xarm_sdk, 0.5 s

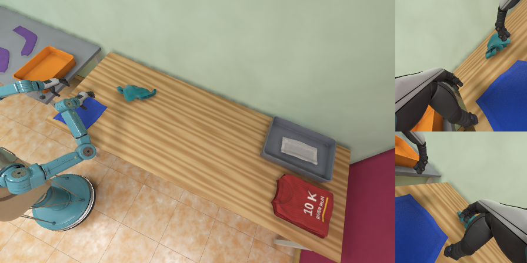R 645 -109 148, 21 3 -98, 97 12 21, 75, tips 15 1 124, 21 92 125, 4 92 125. L 648 102 147, 20 -3 -98, -97 11 -21, 74, tips 15 -2 124, 21 -91 126, 4 -91 125. Base. Camera 232 -999 1296, 43 12 -90, 42 -90 8
right.set_servo_cartesian([644.9, -108.5, 148.0, 168.0, -0.4, 96.9])
right.set_gripper_position(666)
right.move_thumb(15.5, 1.5, 124.1)
right.move_index(21.1, 91.6, 125.4)
right.move_middle(4.2, 91.7, 125.1)
left.set_servo_cartesian([648.0, 102.5, 146.5, -168.1, -0.3, -96.8])
left.set_gripper_position(659)
left.move_thumb(15.4, -2.0, 124.0)
left.move_index(21.1, -91.5, 125.8)
left.move_middle(3.9, -91.5, 125.3)
base.move(0.0, 0.0, 0.0)

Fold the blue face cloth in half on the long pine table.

right.set_servo_cartesian([583.8, -108.0, 118.3, 168.6, -0.2, 97.3])
right.set_gripper_position(672)
right.move_thumb(15.5, 1.2, 124.3)
right.move_middle(4.2, 91.9, 125.1)
left.set_servo_cartesian([589.7, 105.7, 117.9, -168.9, -0.3, -96.7])
left.set_gripper_position(664)
left.move_thumb(15.3, -1.9, 124.0)
left.move_index(21.1, -91.7, 125.8)
left.move_middle(3.9, -91.7, 125.3)
base.move(0.0, -0.2, 0.0)
